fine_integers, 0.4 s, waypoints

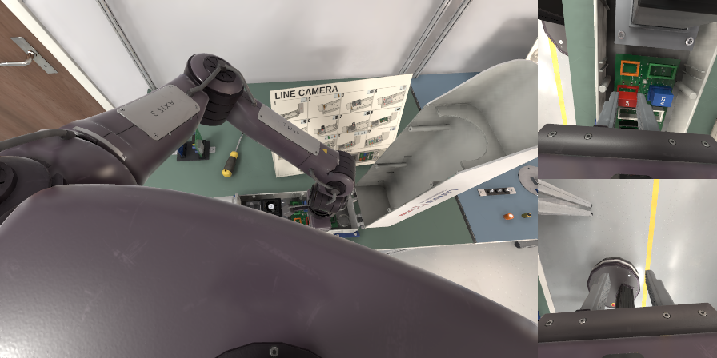R 109 -540 1053, -1 0 -100, -87 -50 0, 50. L 322 -45 902, 0 0 -100, 91 40 0, 25. Base. Head 20 66. Camera 109 16 1608, 38 14 -91, 34 -94 0
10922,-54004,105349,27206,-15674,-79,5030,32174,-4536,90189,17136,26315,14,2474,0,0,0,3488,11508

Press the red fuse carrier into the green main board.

10916,-54009,105356,27204,-15674,-80,5030,32187,-4466,89542,17132,26318,18,1575,11,-3,3,3480,11506
